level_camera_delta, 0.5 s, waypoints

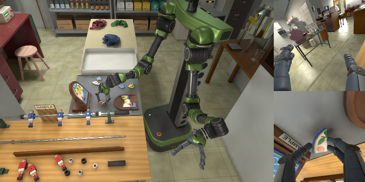R -227 1031 925, -21 96 -20, 89 10 -44, 36, tips 0 -27 145, 12 27 147, -12 26 147. L 274 824 382, -56 18 -81, -70 42 58, 126, tips 0 75 145, 12 -74 147, -12 -74 147. Base. Camera 1082, 3 70 71, 100 -4 0

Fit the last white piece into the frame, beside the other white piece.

R523492499449570501486t500506499i500494499m500495499 L500500500 B500500500
